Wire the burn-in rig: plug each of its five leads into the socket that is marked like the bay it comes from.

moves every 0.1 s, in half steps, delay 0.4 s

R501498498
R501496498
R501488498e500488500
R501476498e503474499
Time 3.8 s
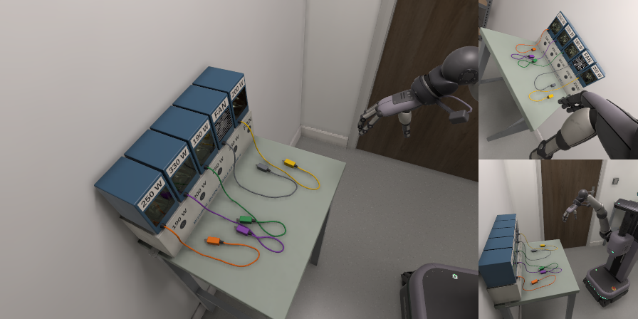C551 R569631369500600500403500525081t513490603i518589604m503590605r489590602e648634350

R501462498e503460499
R501448498e495456502
R501438498e484458510
R499436497e483458512
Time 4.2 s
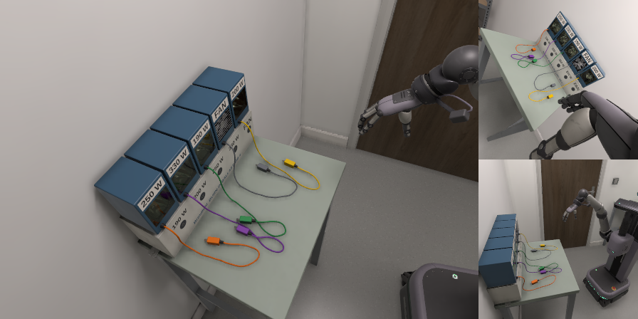C551 R569630369500600500403500525081t513490603i518589604m503590605r489590602e647634350

R499438497e484456510
R499442497e494450504
R501444498e497448501
R501448498e504444497
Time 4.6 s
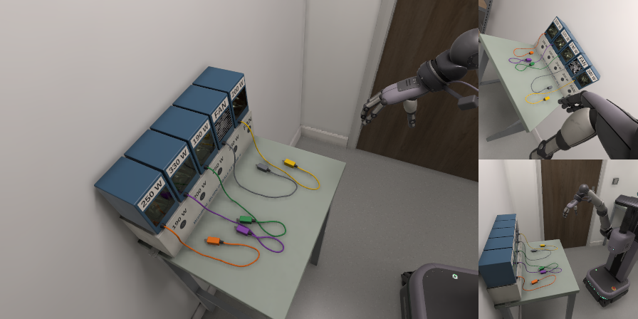C551 R569623369500600500403500525081t513490603i518589604m503590605r489590602e646627350

R501446498e501446498
R501444498e500446500
R501444498e497446501
R501444498e497448501
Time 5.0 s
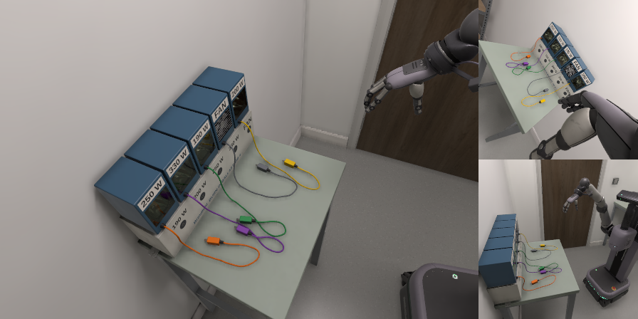C551 R569612369500600500403500525081t513490603i518589604m503590605r489590602e645619352

R501446498e497448501
R499446497e500448500
R501448498e505444498
R501448498e504444497
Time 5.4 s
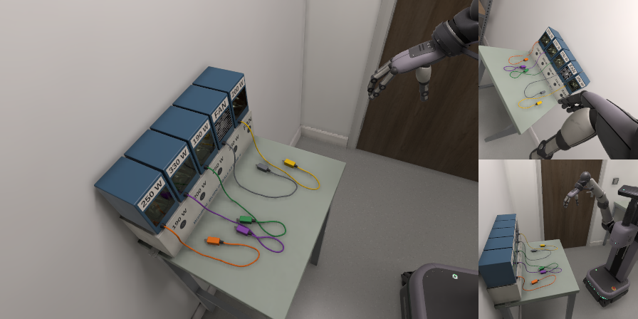C551 R569602369500600500403500525081t513490603i518589604m503590605r489590602e645610352

R501446498e500448500
R499446497e503446499
R499448497e507440495
R501456498e520432487
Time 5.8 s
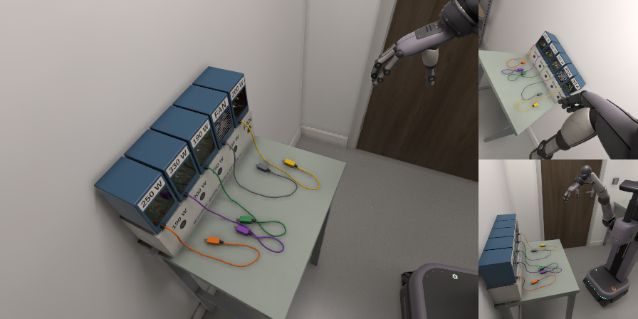C551 R569594369500600500403500525081t513490603i518589604m503590605r489590602e645601352

R502464496e520442487
R502476496e512464493
R501488498
hold
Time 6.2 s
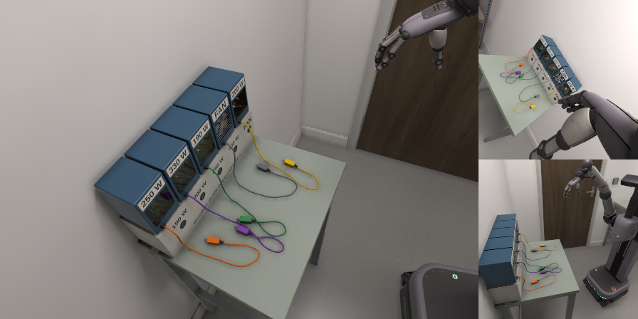C551 R569586369500600500403500525081t513490603i518589604m503590605r489590602e645592351

hold
hold
hold
B505503498
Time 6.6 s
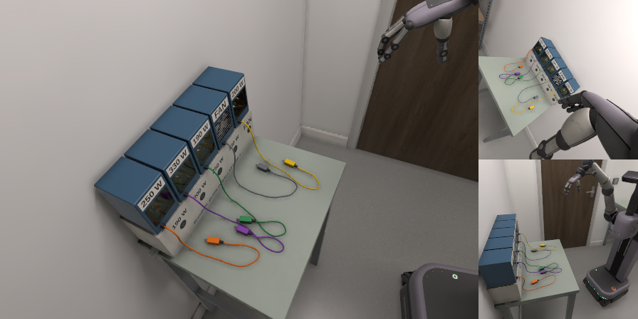C551 R569581369500600500403500525081t513490603i518589604m503590605r489590602e648584350

B512508495
B521513492
B528518489
B535522487
B542526484
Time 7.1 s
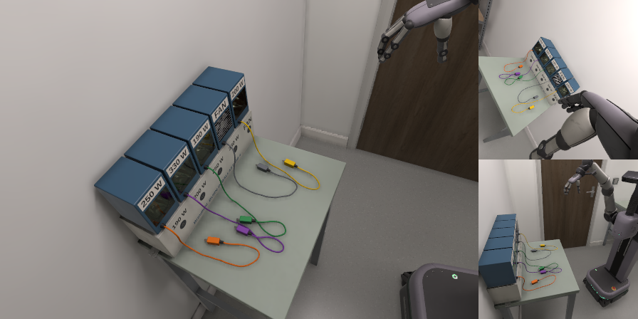C551 R569581369500600500403500525081t513490603i518589604m503590605r489590602e647584350

B547529482
B551531480
B554533479
B557535479
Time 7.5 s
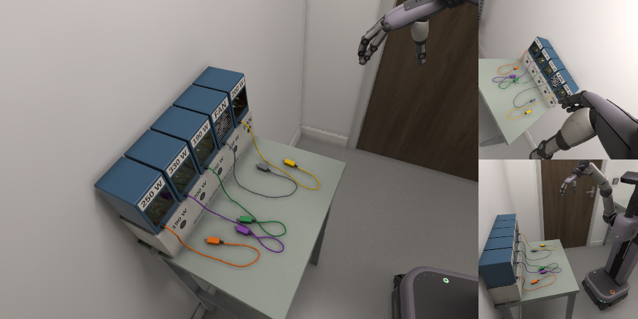C551 R558581368500600500404500528081t513490603i518589604m503590605r489590602e635584347

B558536478
B557535478
B556534479
B553532480
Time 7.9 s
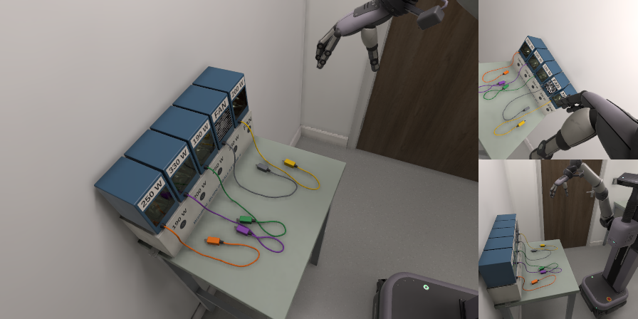C551 R537581369500600500406500534081t513490603i518589604m503590605r489590602e613584343

B550530481
B545528482
B539525485
B532520488
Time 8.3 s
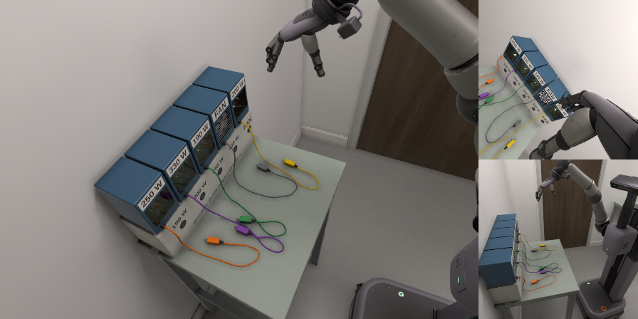C551 R513581370500600500408500540081t513490603i518589604m503590605r489590602e587584339

B525516490
B518511493
B510506496
hold
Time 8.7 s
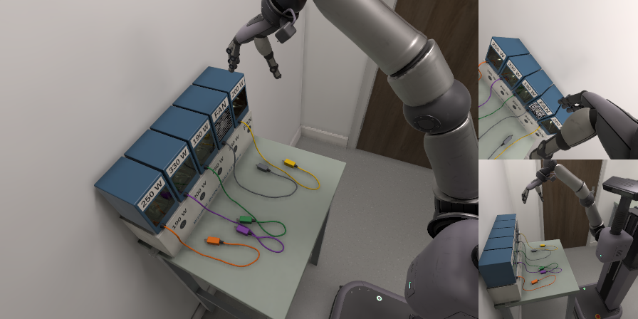C551 R493581373500600500411500545081t513490603i518589604m503590605r489590602e567584338

hold
hold
hold
hold
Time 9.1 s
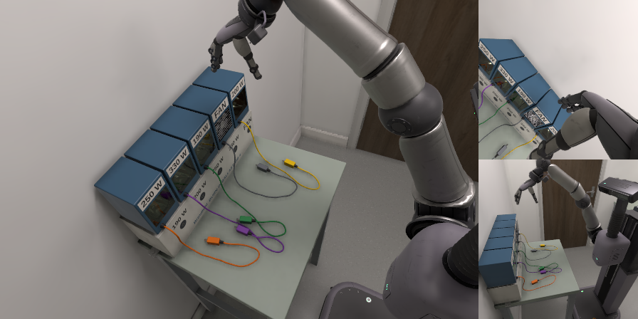C551 R486581374500600500412500547081t513490603i518589604m503590605r489590602e558584338

hold
hold
hold
Rr500499500
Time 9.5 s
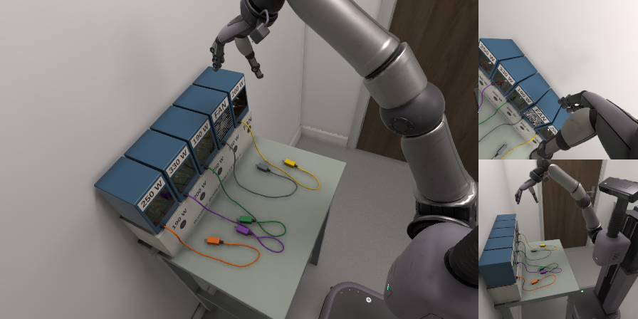C551 R487581375500600500412500547081t513490603i518589604m503590605r489590602e558584338

Ri501500500m501500500r500485501
Ri502500500r501459492
Rm502500500r502447467
Rr502462457
Rr502484465
hold
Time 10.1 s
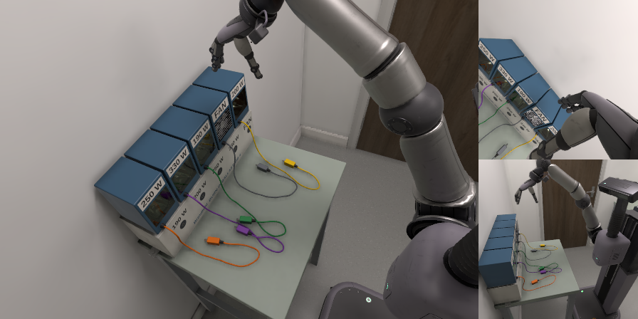C551 R486581375500600500412500547081t513490603i518589604m503590605r489586603e558584338

Rr500499494
Rr500500496
Re505500507
Re509498513
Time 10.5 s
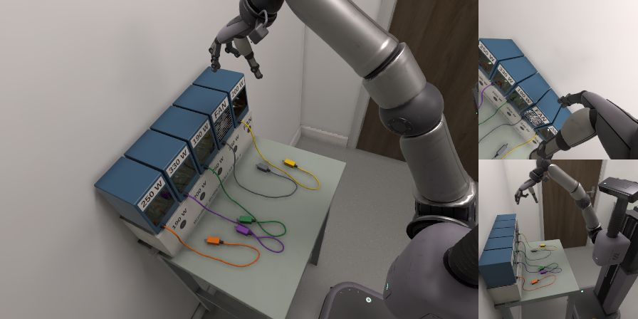C551 R486581375500600500412500547081t513490603i520589604m505590605r492534563e558584338

Re513498520
Re513500524
Re512502526
Re509502527
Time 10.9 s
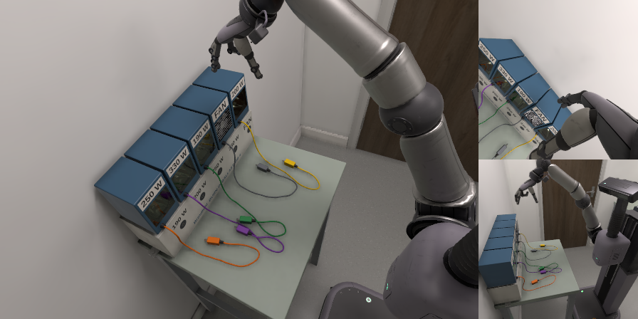C551 R486581375500600500412500547081t513489603i520589604m505590605r492533556e558584338

Re507504526
Re506506525
Re503506526
Re503508526
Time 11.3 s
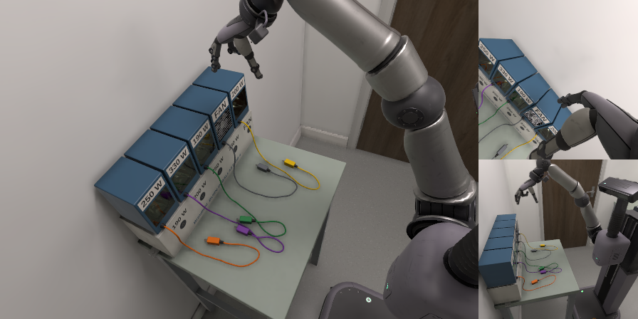C551 R486581375500600500412500547081t513489603i520589604m505590605r492534556e560584342

Re500510527
Re498512526
hold
R501500498t500502501i500496501m500498500e497512525
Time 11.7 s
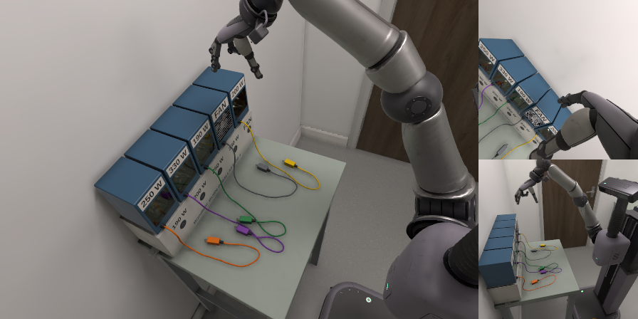C551 R486581375500600500412500547081t513489603i520589604m505590605r492534556e561585346

R502518501504492502500t500511501i500486501m500489500e528510547
R505542504507480504500t500511501i500486501m500488500
R510566507511468505500t500513500i500489500m500488500
R513584506513460509500t500511500i500490500m500488500
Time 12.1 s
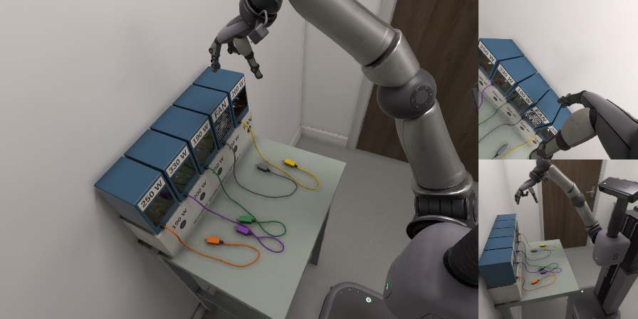C551 R486581375500600500412500547081t513489603i520589604m505590605r492534556e561587350

R513594504513456509500t500513500i500489500m500488500
R512598503515454510500t500514500i500489500m500488500
R512598503515454510500t500503500i500499500m500497500
R512598503516454508500t501515498i500494499m500493499r500500498
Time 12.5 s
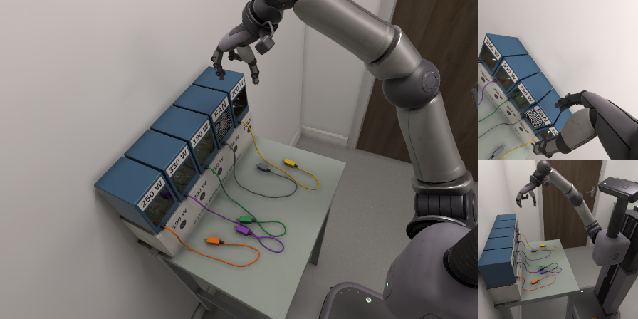C551 R487587376498600503408497539063t513501604i520574606m505578605r492534556e569588360

R513598504514454507500t500503500i500496500m500495500r499500500e548564561
R513598506514456507500t500503500e541568558
R512598508513456509500t500509498i500494499m500494499r500501500
R512598508515456510500t500499500i501500500m500499500r501500500
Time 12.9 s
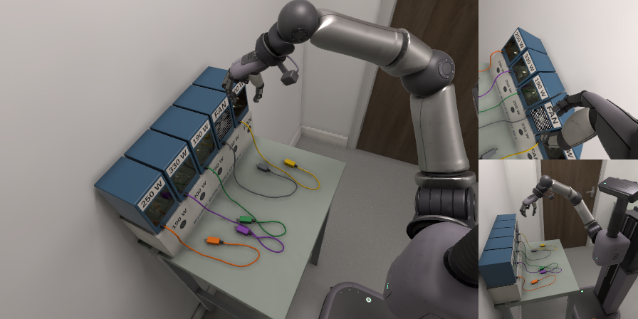C551 R489603378491599511401489513037t513515605i520563606m505565605r492534556e582595373

R512598508515454510500i500501500
R513596509516454508500
R513596509516456508500
R513596509516456508500
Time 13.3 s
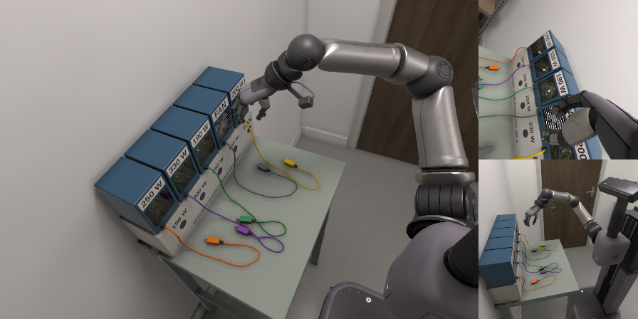C551 R490620379482597516402485486026t513521604i520559605m505559605r491534555e590606383

R513598509513456509500
R513598511513454509500
R513598511516454508500
R513596511516456508500
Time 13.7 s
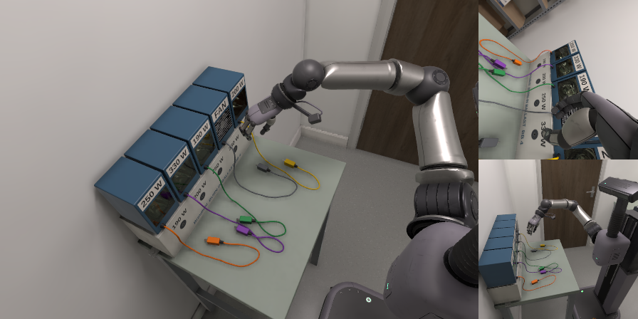C551 R492637381473594519411482459028t513519604i520559605m505559605r492534555e596617389

R511590510516458508500
R510582507513462509500
R506556505510474507500
R504530502505486503500
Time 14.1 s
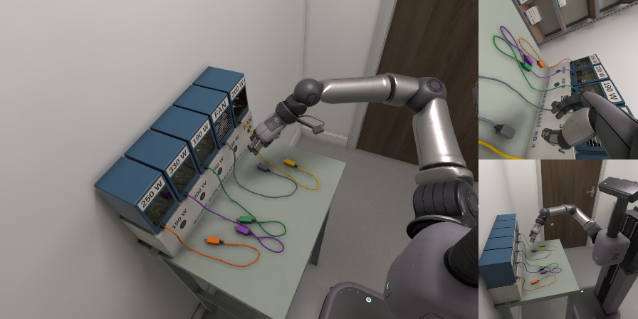C551 R494654383463591518426483435028t513519604i520559605m505559605r492534555e599627392

hold
hold
hold
hold
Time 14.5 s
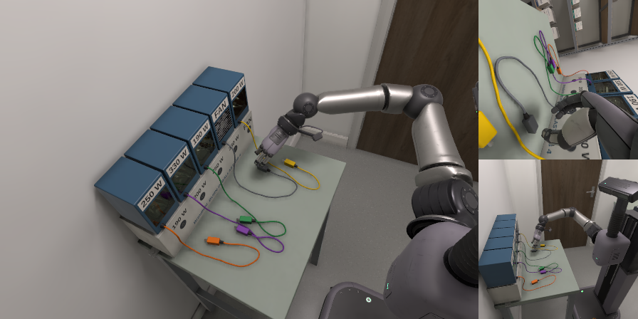C551 R495668385455588516443485420028t513519604i520559605m505559605r492534555e600633393

hold
hold
R499496497
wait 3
R499510497
R499524497
